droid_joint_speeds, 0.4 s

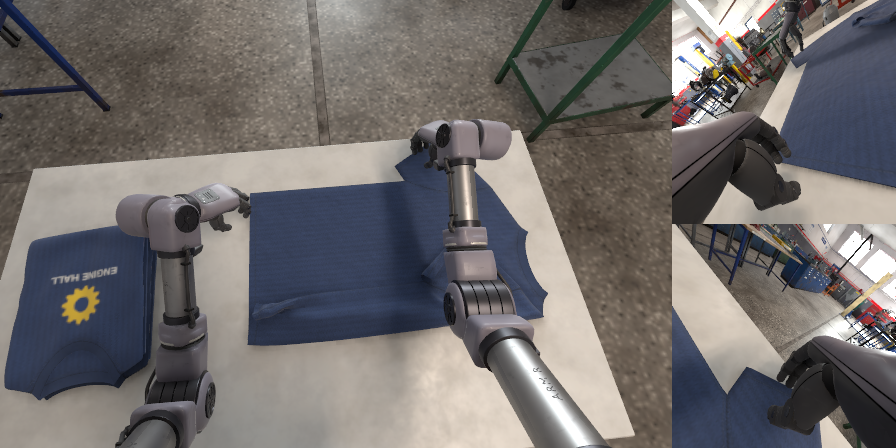R joints 35 3 69 19 -69 -27, 665 -249 47, 2 0 -100, 91 41 2, 33, tips 15 23 124, 23 70 125, 5 71 125, -13 71 122, -33 72 110. L joints 11 6 109 31 -90 -36, 502 224 61, 3 0 -100, -71 71 -2, 33, tips 15 -23 125, 23 -71 125, 5 -71 125, -13 -72 122, -33 -72 109. Torso joints 454. Base. Camera 216 -3 741, 36 -2 -93, -4 -100 0

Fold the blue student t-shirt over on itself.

[0.21, 0.07, -0.34, 0.12, 0.04, -0.15, 0.66, 0.000, 0.000, 0.000, 0.000, 0.000, 0.000, 0.000, 0.000, 0.000, 0.000, 0.000, 0.000, 0.000, 0.000, 0.000, 0.38, -0.03, -0.48, 0.23, -0.22, -0.52, 0.66, 0.000, 0.000, 0.000, 0.000, 0.000, 0.000, 0.000, 0.000, 0.000, 0.000, 0.000, 0.000, 0.000, 0.000, 0.000, 0.000, 0.000, 0.000, 0.000]
